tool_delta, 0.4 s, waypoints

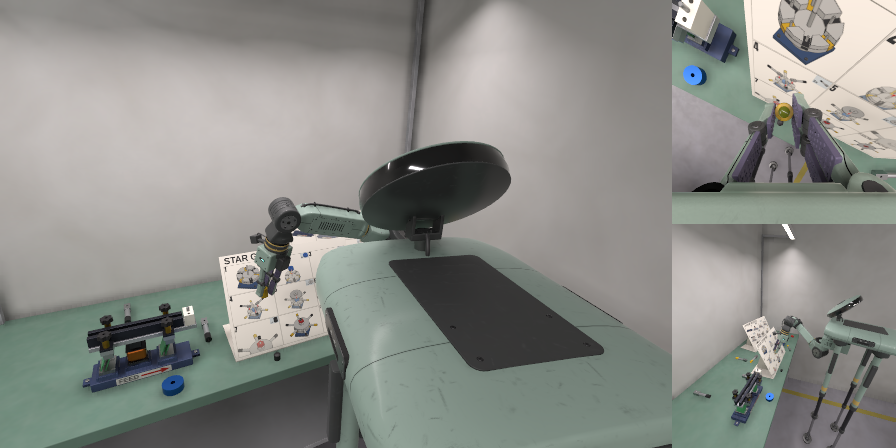R -186 513 896, -27 95 18, 58 1 81, 20. Base. Camera 1580, 1 33 94, 100 -3 0

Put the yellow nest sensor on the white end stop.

R608387524510506472480
